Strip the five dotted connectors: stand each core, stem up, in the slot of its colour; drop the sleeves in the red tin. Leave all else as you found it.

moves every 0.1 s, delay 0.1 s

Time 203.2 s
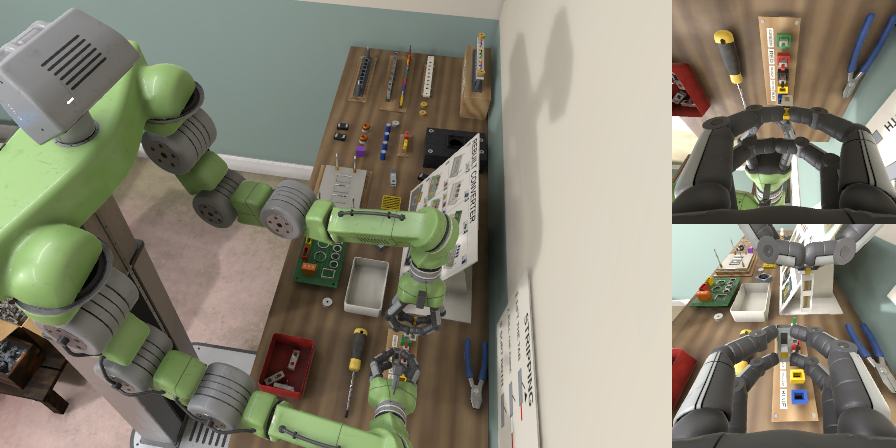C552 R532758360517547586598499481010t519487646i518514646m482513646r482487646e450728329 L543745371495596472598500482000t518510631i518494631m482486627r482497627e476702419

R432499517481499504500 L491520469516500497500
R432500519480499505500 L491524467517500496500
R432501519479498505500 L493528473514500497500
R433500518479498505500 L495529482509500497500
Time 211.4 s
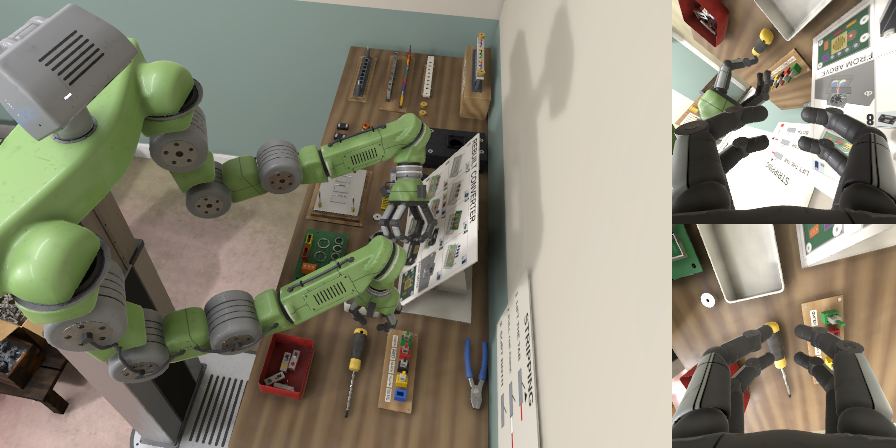C552 R524762389500600506593502464023t519480646i518520647m482520647r482480646e452717360 L543735421500566424581545539032t518524631i518476631m482476631r482524630e468704452

hold
hold
B500502501
B501508505
B503518511
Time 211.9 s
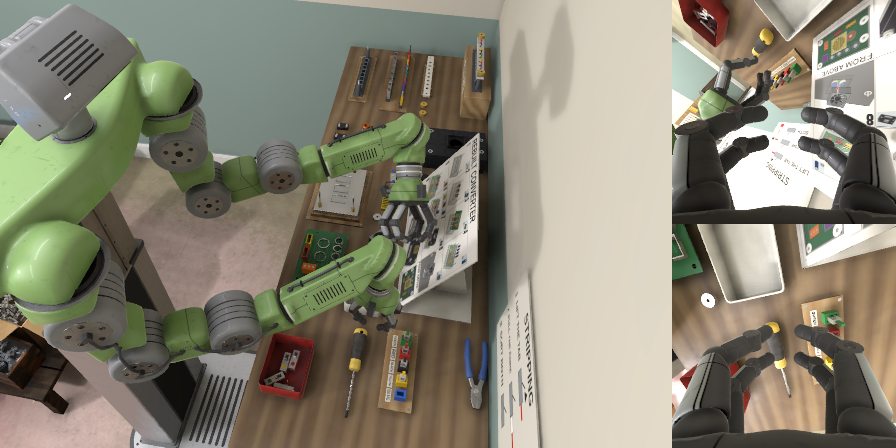C552 R524762389501600507593502464023t519480646i518520647m482520647r482480646e452717360 L543735422500566425581545539032t518524631i518476631m482476631r482524630e468704452

L499500502 B505527516
R500500504499500500500 B506536521
B507544526
R499499503 B507550530
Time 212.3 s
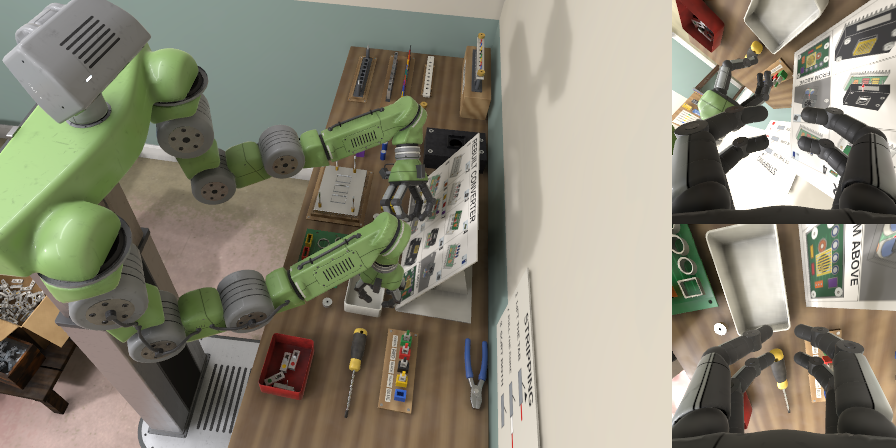C552 R528762407500600507595502469023t519480646i518520647m482520647r482480646e457717373 L546735441504566425578545543032t518524631i518476631m482476631r482524630e469704466

B508554532
B508558534
B508560535
B508561536
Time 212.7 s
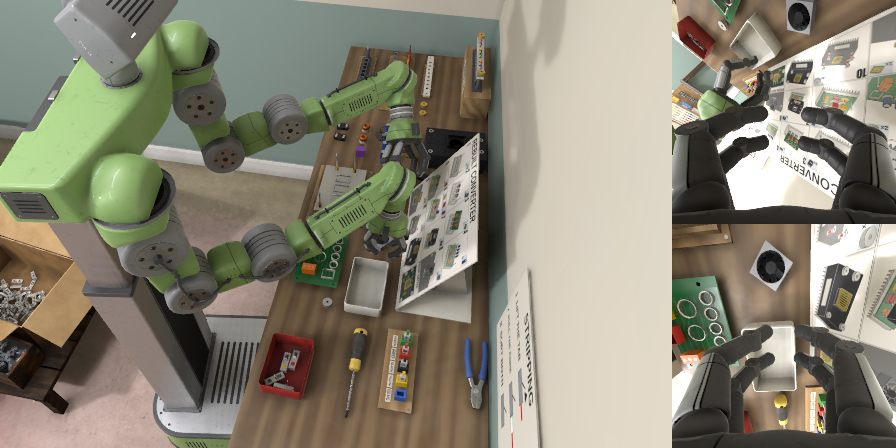C552 R533761444500600506598502478023t519480646i518520647m482520647r482480646e465717401 L547735479511566425574545551032t518524631i518476631m482476631r482524630e469704494

B508559536
B508556534
B508552531
B507547528
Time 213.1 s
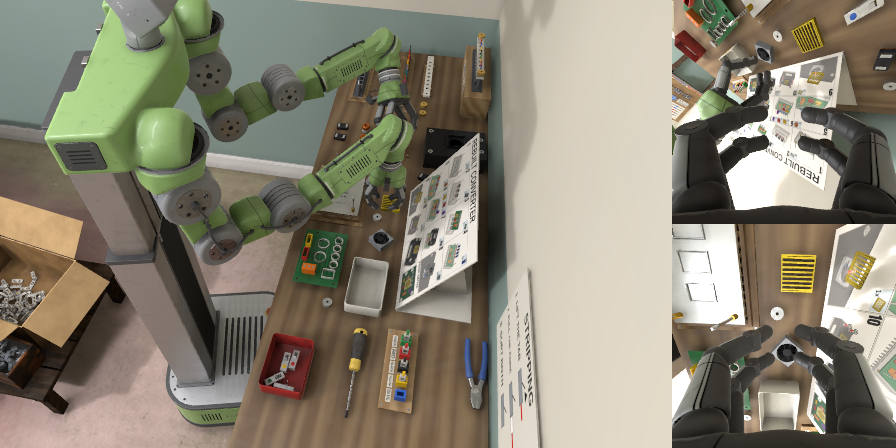C552 R534762483499600506599502488023t519480646i518520647m482520647r482480646e471717433 L545735519519565427568545558032t518524631i518476631m482476631r482524630e465704526

B506540524
B505532519
B504523514
B502514509
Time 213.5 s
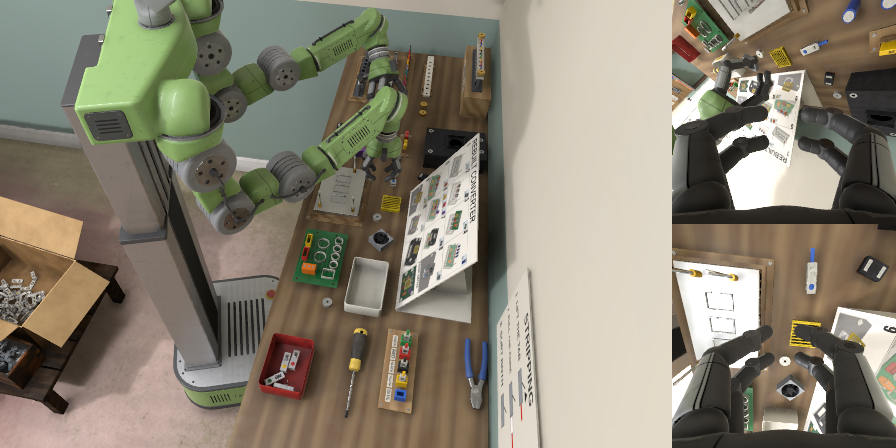C552 R533761507499600506600502495023t519480646i518520647m482520647r482480646e474717455 L541735545524565428564545562032t518524631i518476631m482476631r482524630e460704548

hold
hold
hold
hold
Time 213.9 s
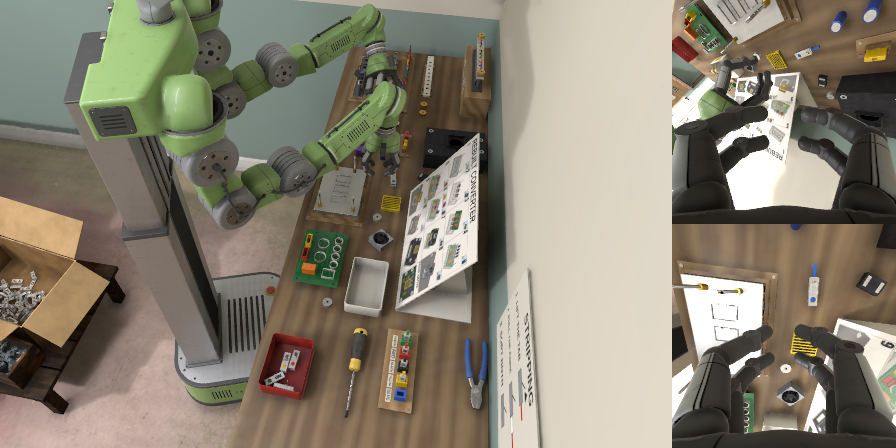C552 R533761510499600506600502496023t519480646i518520647m482520647r482480646e474717460 L540735547525566429564545563032t518524631i518476631m482476631r482524630e459704552

hold
hold
hold
hold
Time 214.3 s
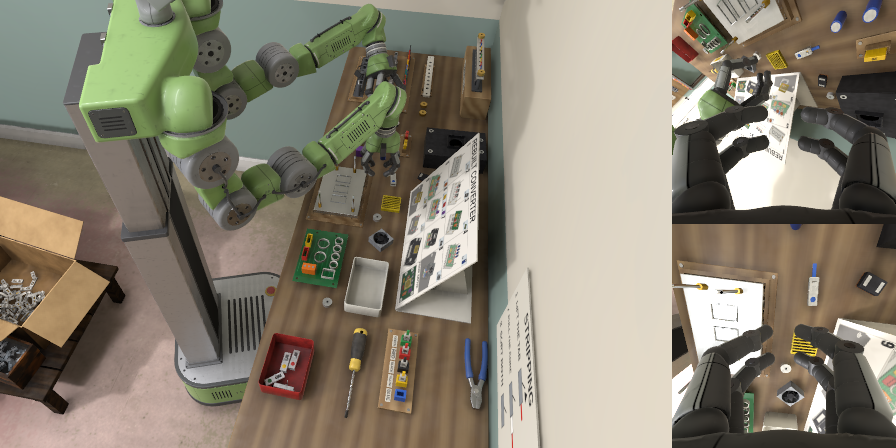C552 R533762510498600506600502496023t519480646i518520647m482520647r482480646e474717460 L540735548525566429564545563032t518524631i518476631m482476631r482524630e459704552

hold
hold
R504502503501500501500
R510505510502500503500
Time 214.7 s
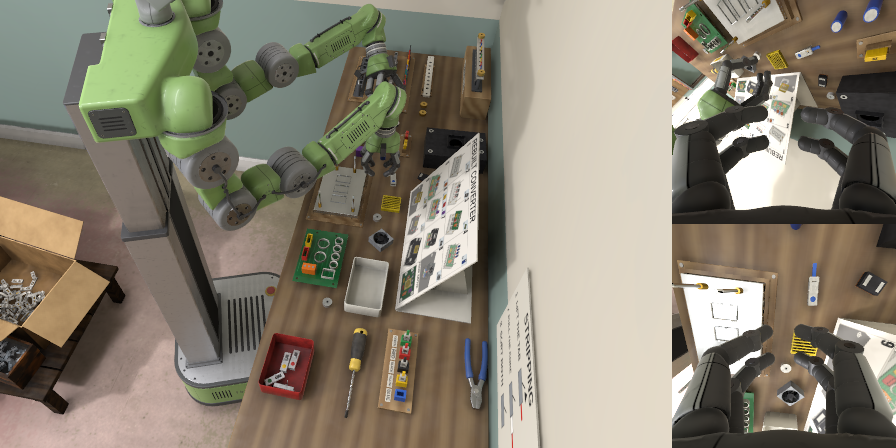C552 R533762510498600506600502496023t519480646i518520647m482520647r482480646e474717460 L540735547525566429564545563032t518524631i518476631m482476631r482524630e459704552

R521507519501500503500
R529509526499500501500
R527515526496500497500
R519521520494500494500
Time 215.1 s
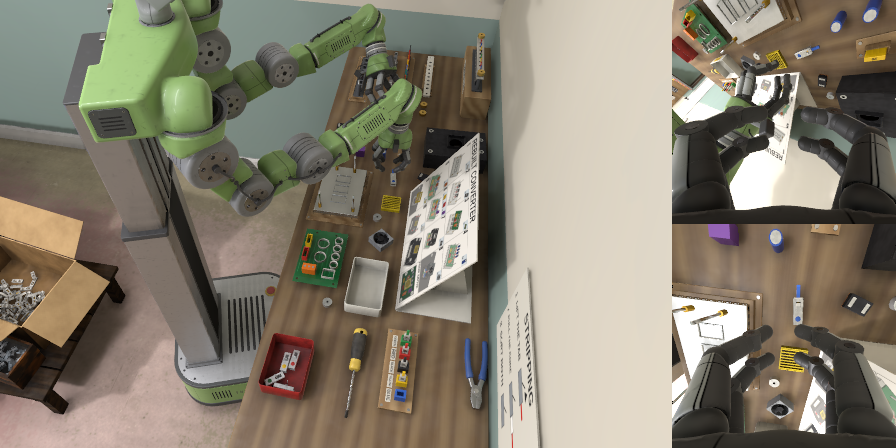C552 R543766519495600505600506496023t519480646i518520647m482520647r482480646e483712467 L541735548525566429563545563032t518524631i518476631m482476631r482524630e459704552

R508521510496500495500
R501516502
R499510499
hold
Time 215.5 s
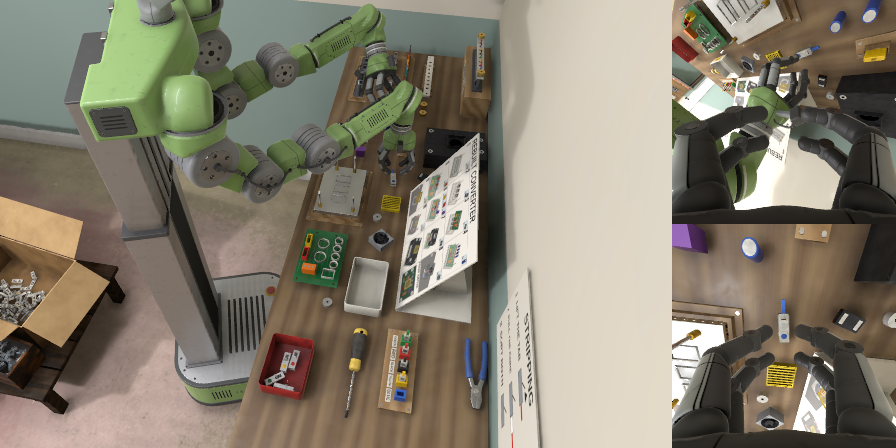C552 R546774523499600500600501495023t519480646i518520647m482520647r482480646e487710474 L540735548525566429564545563032t518524631i518476631m482476631r482524630e459704552

hold
R499499499
hold
hold
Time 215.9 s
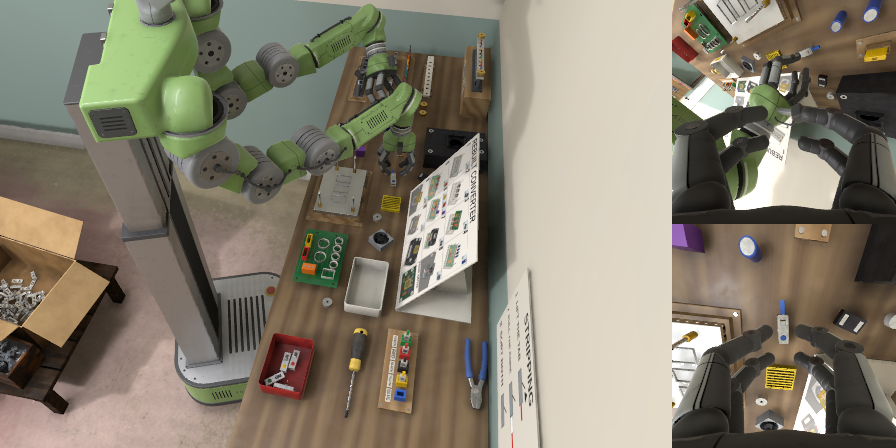C552 R547774523499600500600501496023t519480646i518520647m482520647r482480646e487711474 L541735548525566429564545563032t518524631i518476631m482476631r482524630e459704552

hold
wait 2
R498499498
hold
R498499498
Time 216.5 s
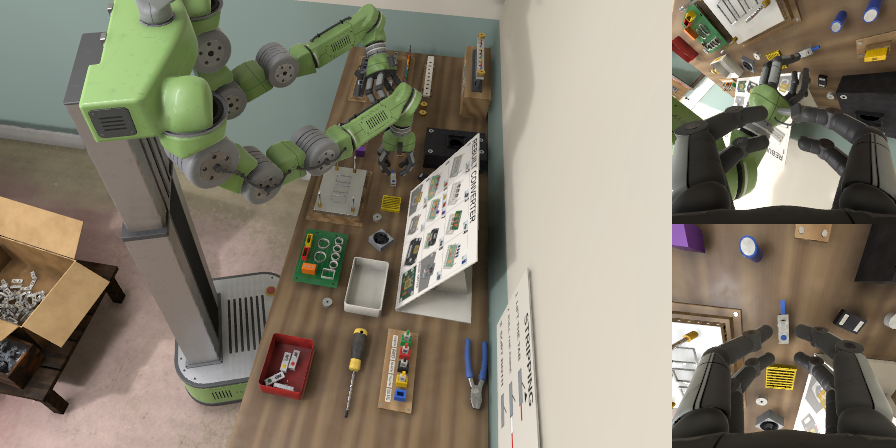C552 R546774523500600500600500496023t519480646i518520647m482520647r482480646e487711473 L540735548525566429564545563032t518524631i518476631m482476631r482524630e459704552

R499499498
hold
hold
R499505499
R498512499
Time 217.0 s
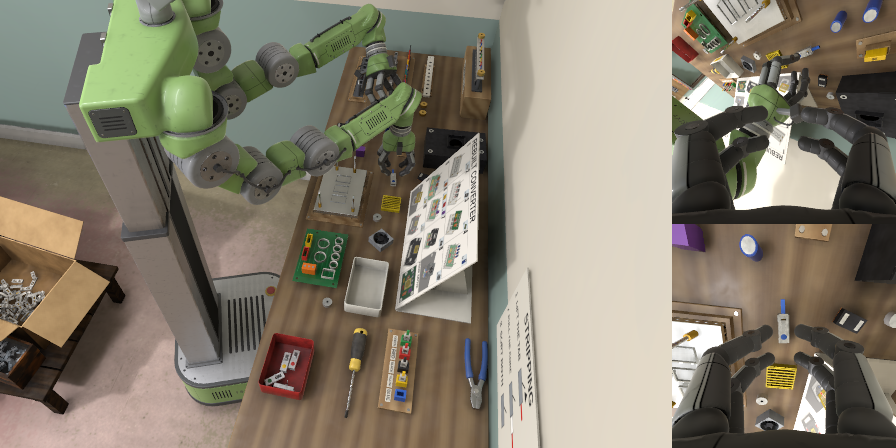C552 R546774523500600500600500496023t519480646i518520647m482520647r482480646e487711473 L540735548525566429564545563032t518524631i518476631m482476631r482524630e459704552

R498519499
R499522499
R499520499
R499514499500500499500
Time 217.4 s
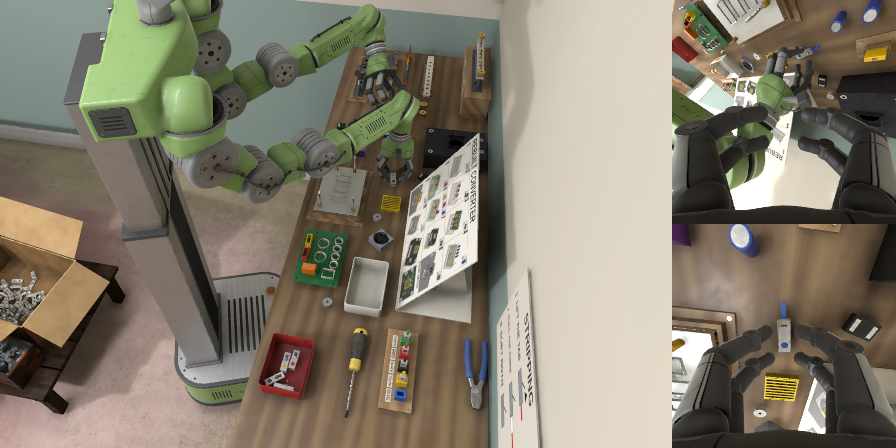C552 R546782523499600500600501496023t519480646i518520647m482520647r482480646e487713474 L540735548525566429564545563032t518524631i518476631m482476631r482524630e459704552

R498507498
hold
R498501498i500501500m500501500
Rt500502500i500497500m500498500r500502500
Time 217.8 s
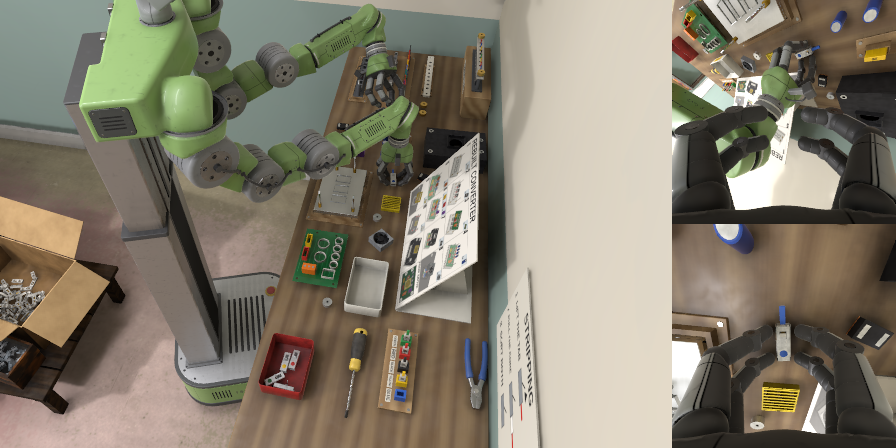C552 R546785523500600500600500496023t519480646i518520646m482520646r482480646e487715474 L540735548525566429564545563032t518524631i518476631m482476631r482524630e459704552

Rt500504500i500495500m500495500r500504500
hold
Rt500504500i500495500m500495500r500504500
Rt500504500i500495500m500495500r500504500
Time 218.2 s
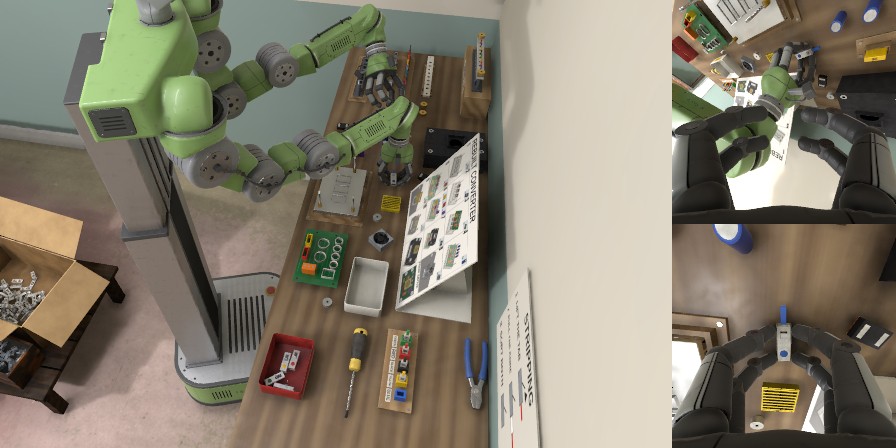C552 R547785523500600500600500496016t519484646i518516646m482516646r482483646e487714474 L540735548525566429564545563032t518524631i518476631m482476631r482524630e459704552

Rt500499500i500498500m500495500r500504500
Rt500504498i500492497m500493497r500507497
Rt500514494i500479490m500479490r500521490
Rt500523489i500468482m500468482r500532482
Rt500525487i500466480m500466480r500534480
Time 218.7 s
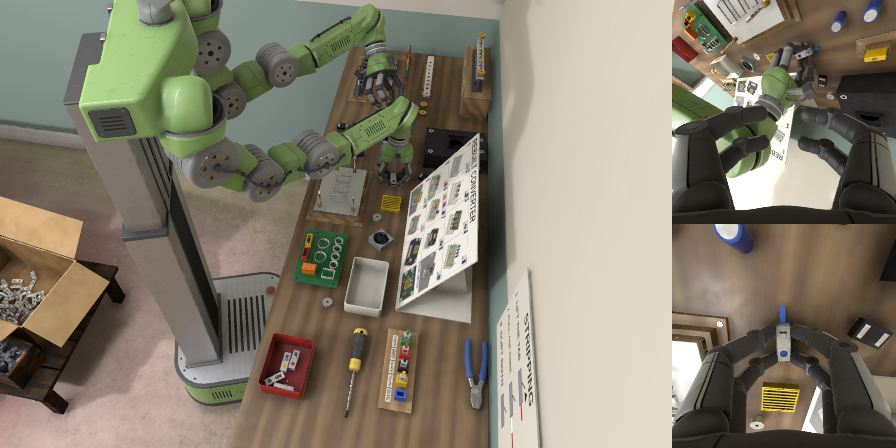C552 R546785523500600500600500496012t519485646i518514646m482514646r482485646e487714474 L540735548525566429564545563032t518524631i518476631m482476631r482524630e459704552

hold
hold
R498493498501500501500t499523488
R499484498502500501500
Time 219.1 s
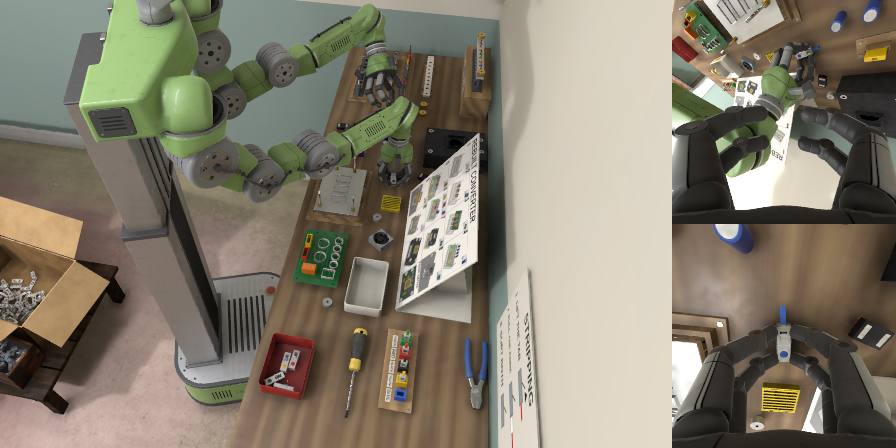C552 R546785523500600500600500496010t519487645i518513646m482513646r482486645e487715474 L540735548525566429564545563032t518524631i518476631m482476631r482524630e459704552

R500470499503499501500
R498460497505499503500e503493494
R494458489513498507500
R490463481522496512500
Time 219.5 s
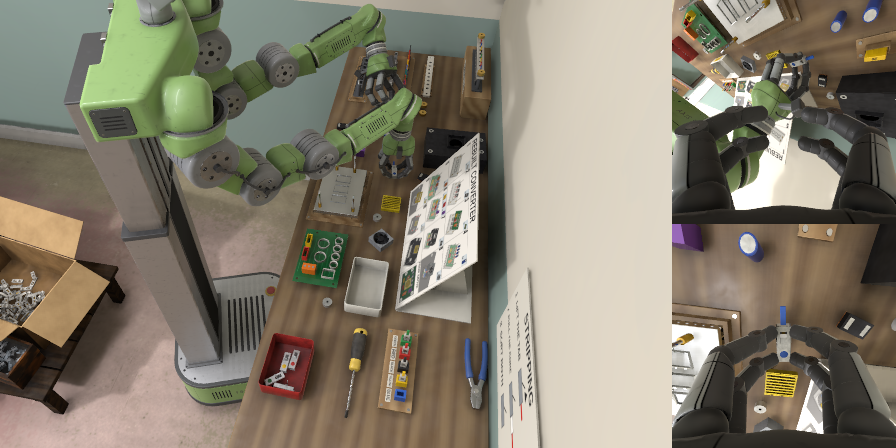C552 R546775523498600505600502497010t518487645i518513646m482513646r482486645e487713471 L540735548525566429564545563032t518524631i518476631m482476631r482524630e459704552

R487472475529494515500
R486479474533494517500
R487483475534494516500
R488486479531495514500
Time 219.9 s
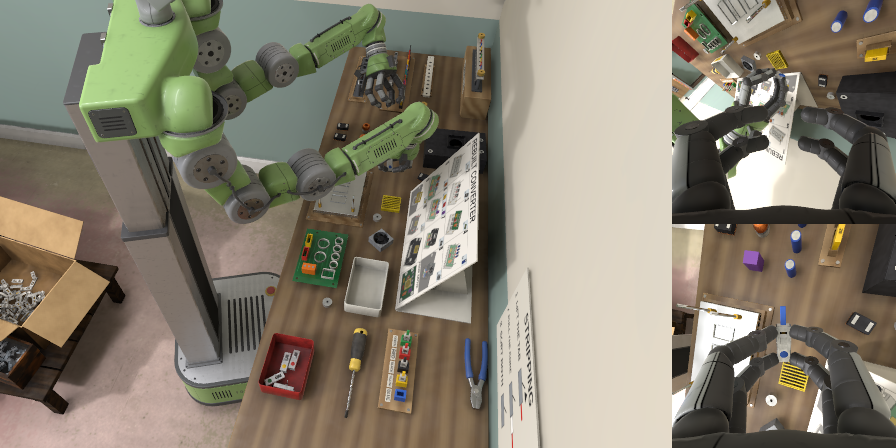C552 R541762515478589541598520508010t518487645i518513646m482513646r482486645e486716455 L540735547525566429564545563032t518524631i518476631m482476631r482524630e459704552

R491490485523496510500
R494494490515497507500
R497496495508499504500
hold
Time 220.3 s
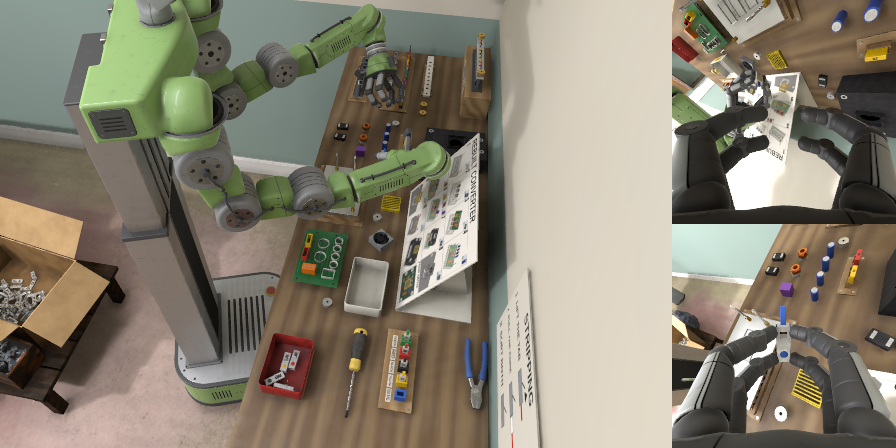C552 R537757510464566566593529522010t518487645i518513646m482513646r482486645e486719445 L540735547525566429564545563032t518524631i518476631m482476631r482524630e459704552

hold
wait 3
L498499499
L498498498
hold
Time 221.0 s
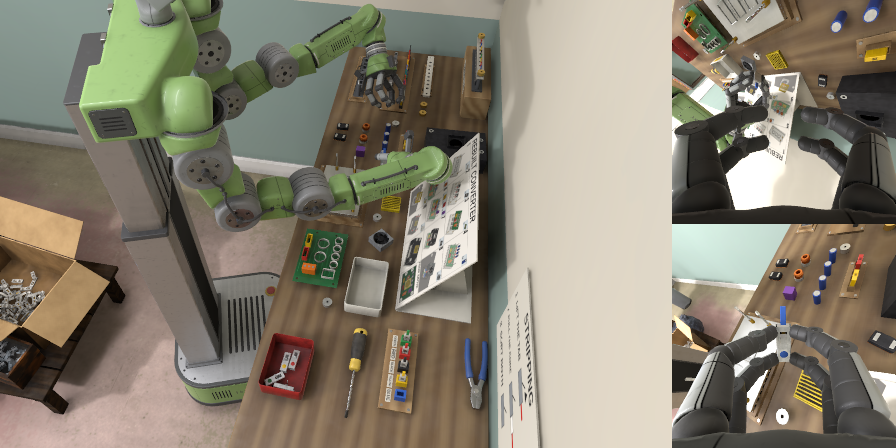C552 R537757509463564567593530523010t518487645i518513646m482513646r482486645e486719445 L540735548525566429564545563032t518524631i518476631m482476631r482524630e459704552

L499499499
hold
hold
B499495497
B497486492
